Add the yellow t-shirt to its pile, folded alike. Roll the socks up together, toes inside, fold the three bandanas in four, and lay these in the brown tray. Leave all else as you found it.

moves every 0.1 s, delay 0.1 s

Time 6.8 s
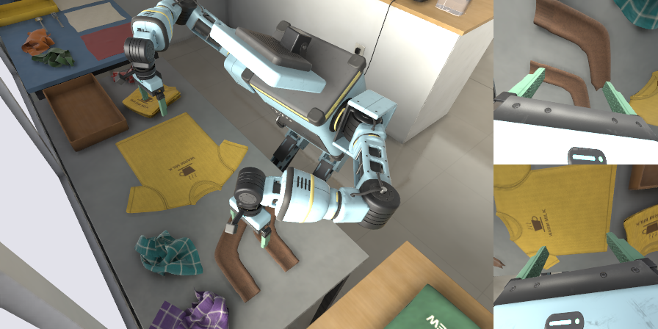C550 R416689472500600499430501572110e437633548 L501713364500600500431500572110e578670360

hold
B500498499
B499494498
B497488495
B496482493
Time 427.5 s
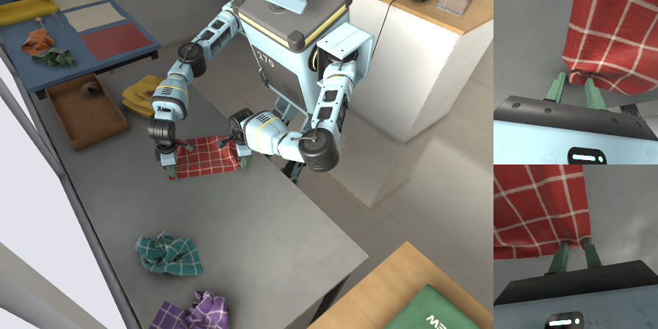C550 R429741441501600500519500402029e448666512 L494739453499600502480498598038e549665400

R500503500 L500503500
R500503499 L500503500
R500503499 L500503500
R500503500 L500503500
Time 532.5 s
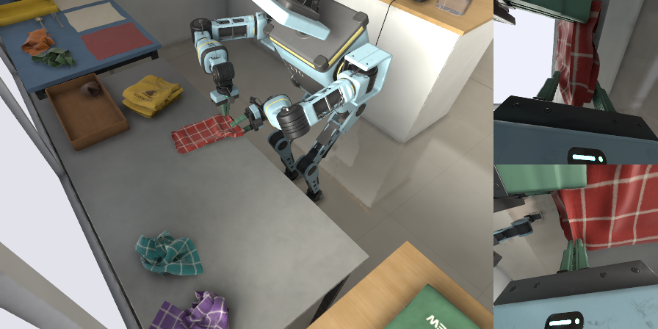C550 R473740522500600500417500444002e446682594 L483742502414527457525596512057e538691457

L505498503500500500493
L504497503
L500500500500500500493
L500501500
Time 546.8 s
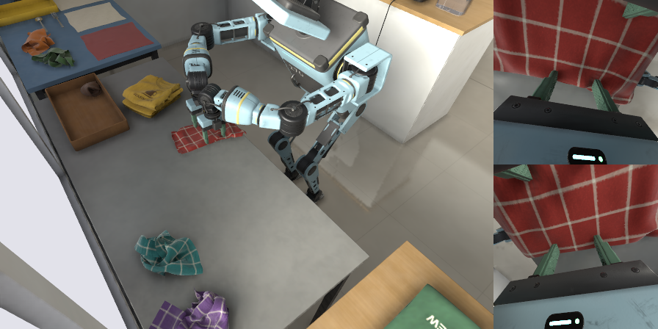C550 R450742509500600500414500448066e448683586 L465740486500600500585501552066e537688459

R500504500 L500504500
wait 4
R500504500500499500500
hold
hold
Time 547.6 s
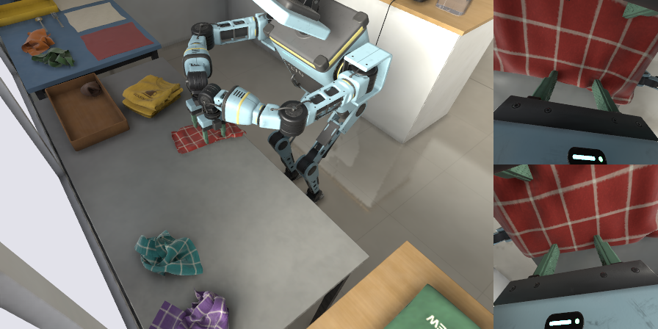C550 R450742509501600500415500448066e448683586 L465740486500600500585501552066e537689459

R500504500501500500500
hold
hold
hold
R500504500500500499500
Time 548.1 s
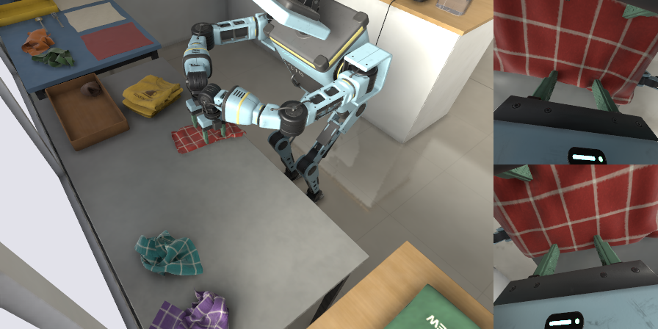C550 R450742509500600501415501448066e448683586 L465740486500600500585501552066e537689459

hold
hold
hold
R500504500500500500500
R500504500500500500494 L500504500501500499494
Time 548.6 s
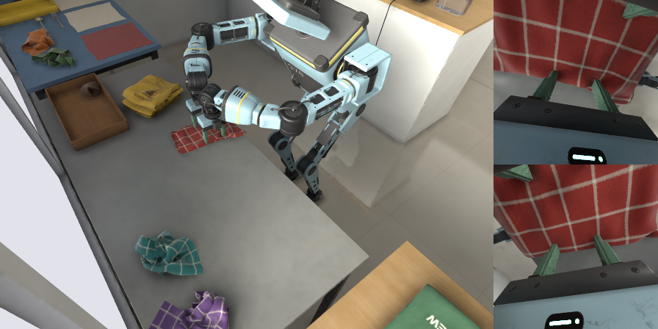C550 R450742509501600500415501448066e448683586 L465740486500600500585501552066e537689459

hold
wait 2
R500505500 L500505500500500499500
hold
R500504500500500500497 L501504500
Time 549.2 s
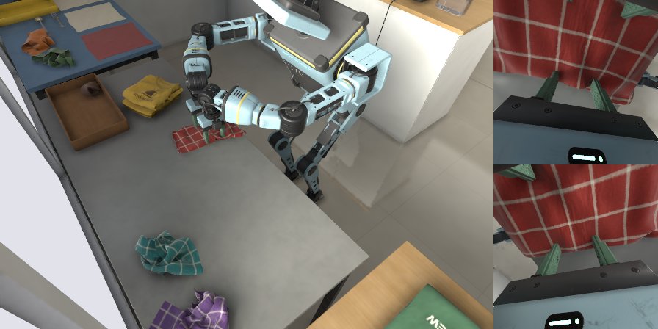C550 R450742509501600500415501448060e448683586 L465740486500600500585500552060e537689459

R499504500500500500490
hold
R499505500501500500509
L500504500
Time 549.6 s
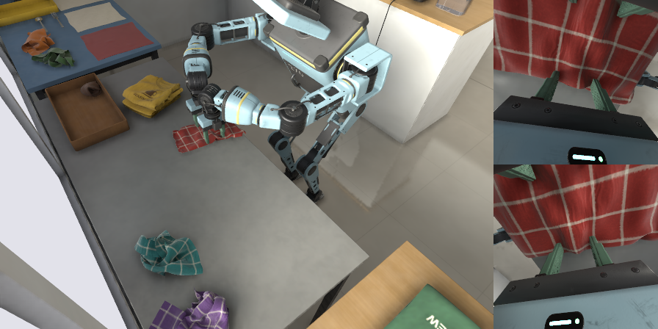C550 R450742509501600500415501448050e448683586 L465740486500600500585500552060e537689459

R500504501
R500504501
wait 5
R499505500
hold
hold
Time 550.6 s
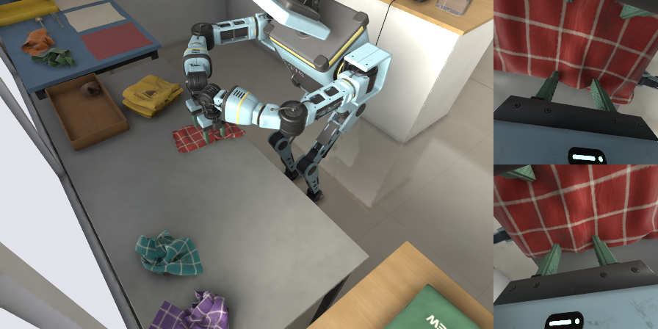C550 R450742509501600500415501448059e448683586 L465740486500600500585500552060e537689459

L500505500
R500504501
hold
L500504500
R499505500
hold
hold
hold
hold
R499504501
hold
hold
hold
R500505500
hold
hold
hold
hold
R499504501
hold
hold
R500505500
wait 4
R499504501
hold
hold
R500505500500500500494 L501505500500500499494
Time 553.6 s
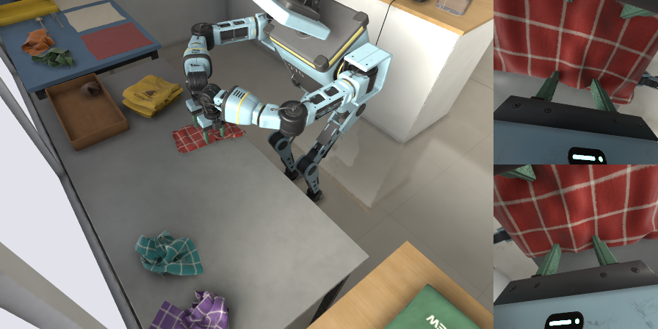C550 R450742509501600500415501448059e448683586 L465740486500600500585500552060e537689459

L501504500
hold
hold
R499504501
L500505500
L500504500
R499505500
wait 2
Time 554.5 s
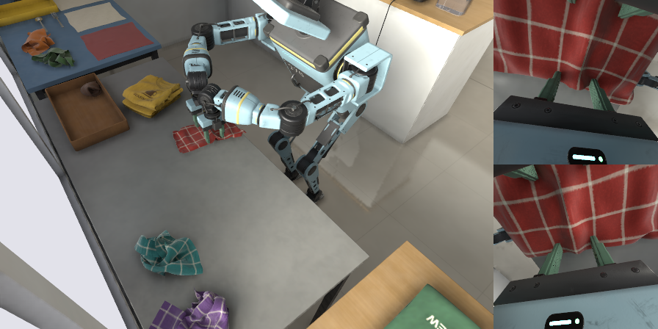C550 R450742509501600500415501448054e448683586 L465740486500600500585500552055e537689459

hold
hold
R499504501
hold
hold
R499505500
hold
hold
L500505500
R499504501
L500504500
hold
R499505500
hold
hold
hold
R499504501
hold
hold
hold
R499505500
hold
hold
hold
R499504501
hold
hold
hold
R499505500
hold
hold
hold
R499504501
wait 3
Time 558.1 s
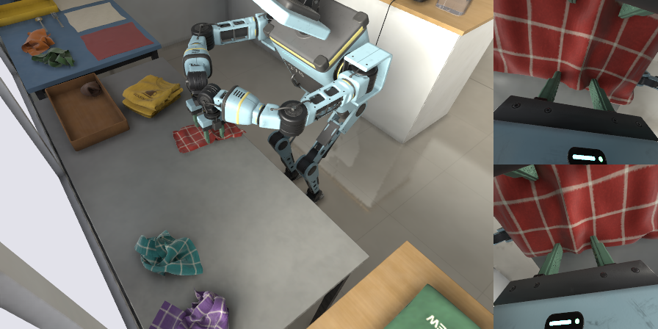C550 R450742509501600500415501448054e448683586 L465740486500600500585500552054e537689459

R499505500
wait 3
R499504501501500500494 L500505500501500499493
hold
L501504500
L501504500500500499500
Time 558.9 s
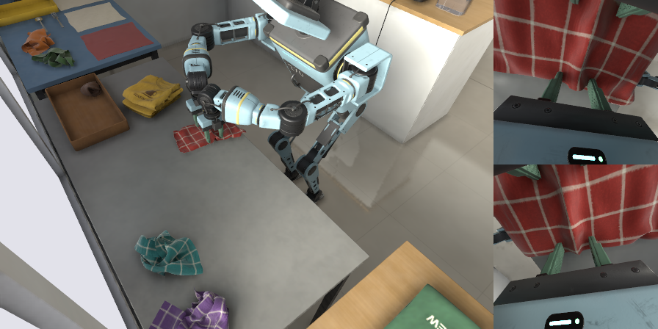C550 R450742509501600500415501448048e448683586 L465740486500600500585500552048e537689459

R499505500500500500494 L501504500500500499494
hold
hold
hold
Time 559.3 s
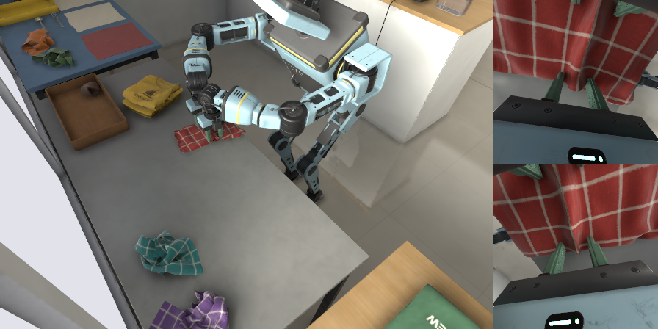C550 R450742509501600500415501448042e448683586 L465740486500600500585500552042e537689459

R500504501 L500505500
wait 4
R499505500501500500493 L501504500500500499493
hold
R499504501500500500497
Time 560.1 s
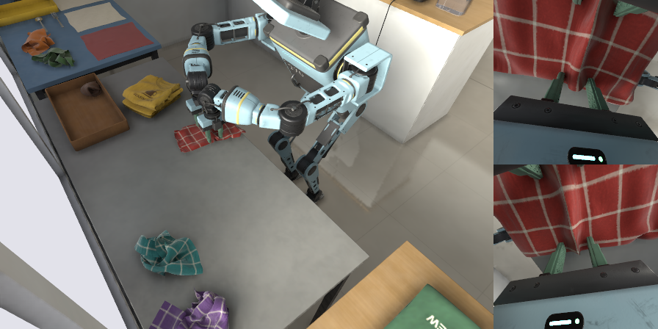C550 R450742509501600500415501448035e448683586 L465740486500600500585500552040e537689459

L500504500501500499497
hold
hold
R500505500
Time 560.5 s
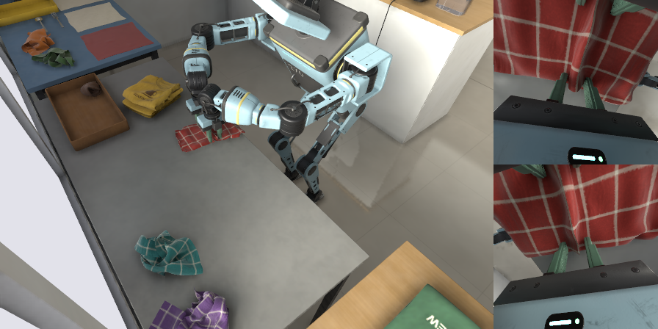C550 R450742509501600499415500448032e448683586 L465740486500600500585500552032e537689459

hold
L500505500
R499504501
hold
L500504500
hold
R500505500
hold
hold
hold
R499504501
hold
hold
hold
R500505500
hold
hold
L500505500
R499504501
L500504500
hold
hold
R500505500
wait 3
R499504501
L500505500
hold
L501504500
R500505500
hold
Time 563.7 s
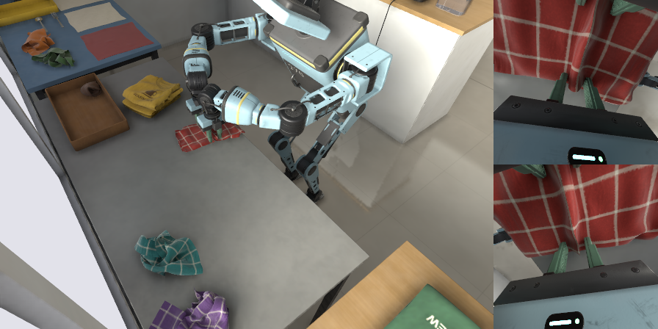C550 R450742509501600499415501448032e448683586 L465740486500600500585500552032e537689459

hold
R499504501 L500505500
hold
hold
L500504500
hold
hold
R500505500
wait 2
R499504501 L500505500
R499504501501500500493 L500505500500500500493
hold
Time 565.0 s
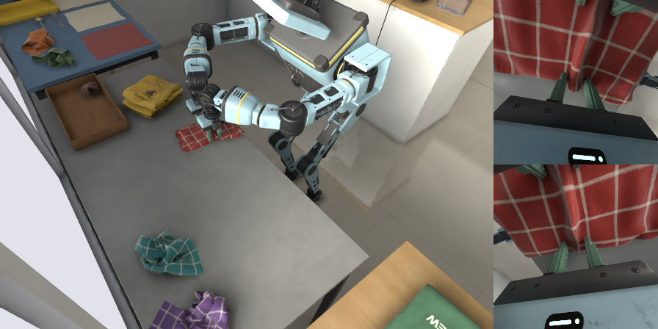C550 R450742509501600500415501448032e448683586 L465740486500600500585500552032e537689459

R500504500501500500497 L501504500500500499497
hold
R500505500500500500497 L500504500500500499497
hold
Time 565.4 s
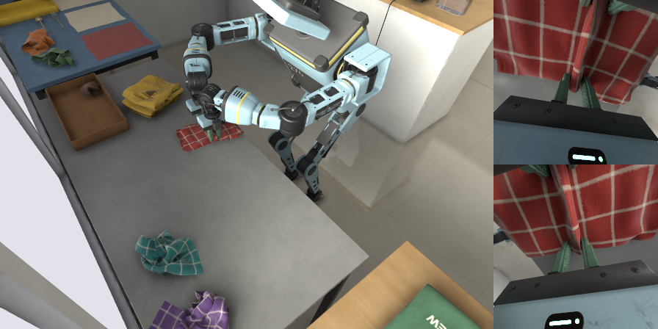C550 R450742509501600500415501448023e448683586 L465740486500600500585500552023e537689459

R500504501
hold
R499504500501500500493 L501505500500500499493
hold
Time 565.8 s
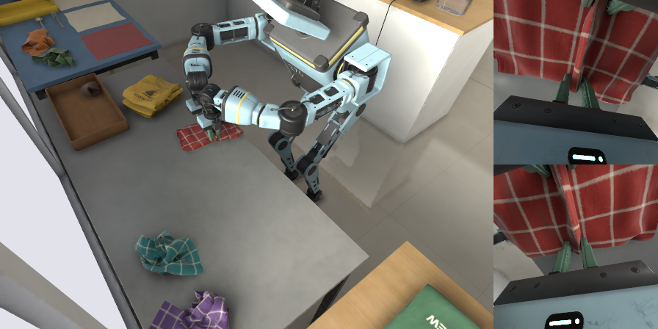C550 R450742509501600500415500448014e448683586 L465740486500600500585500552015e537689459

L500504500
hold
R500505501500500500495 L501504500501500500495
hold
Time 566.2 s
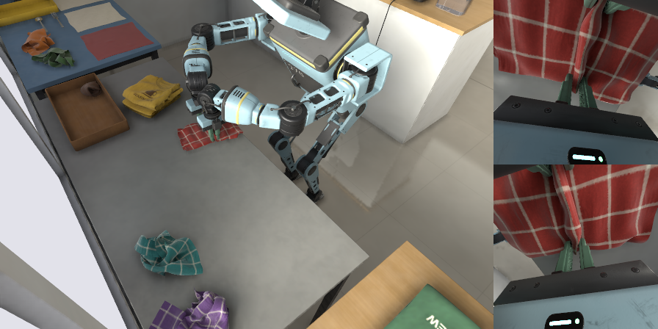C550 R450742509501600500415501448009e448683586 L465740486500600500585500552010e537689459

R499504501501500500497 L501504500500500499497
hold
R499504501501500500497 L500505499500500499497
hold
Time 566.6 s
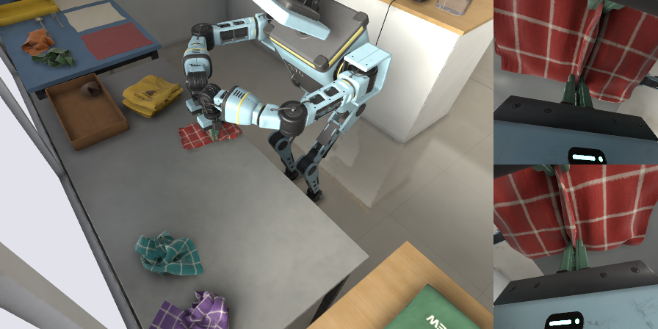C550 R450742509501600500415501448003e448683586 L465740486500600500585500552004e537689459

L501504500
R499505501500500500504 L501504500500500499504
hold
hold
hold
